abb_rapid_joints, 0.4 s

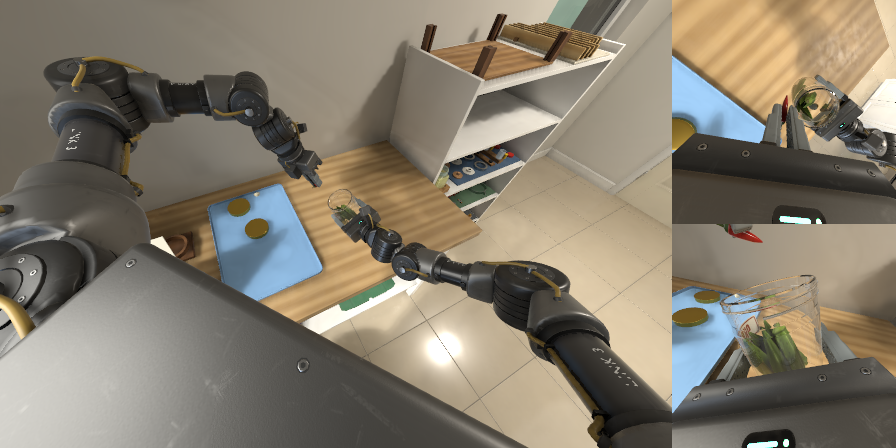R joints 60 -2 -113 69 23 -16 -130, 573 219 142, 52 83 -22, 83 -42 36, 82. L joints 97 56 -104 110 -57 -2 -42, 551 310 245, 30 -29 -91, -12 -96 27, 9. Torso joints 883. Base. Head 26 53. Camera 117 33 720, 54 26 -80, 43 -90 0
T_ROB_R: MoveAbsJ [60.0,-1.8,-112.9,68.8,23.5,-16.4,-129.7], vmax, fine, tool0;
T_ROB_R: g_MoveTo 81.6;
T_ROB_L: MoveAbsJ [97.3,56.4,-104.1,109.6,-56.6,-2.5,-42.0], vmax, fine, tool0;
T_ROB_L: g_MoveTo 9.0;
Set_torso [883.0];
Set_base [0.0,0.0,0.0];
Set_head [25.7,53.5];

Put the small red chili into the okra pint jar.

T_ROB_R: MoveAbsJ [60.0,-1.9,-112.9,68.8,23.4,-16.4,-129.7], vmax, fine, tool0;
T_ROB_R: g_MoveTo 70.1;
T_ROB_L: MoveAbsJ [96.7,49.1,-102.1,111.4,-58.5,-1.6,-37.8], vmax, fine, tool0;
T_ROB_L: g_MoveTo 6.4;
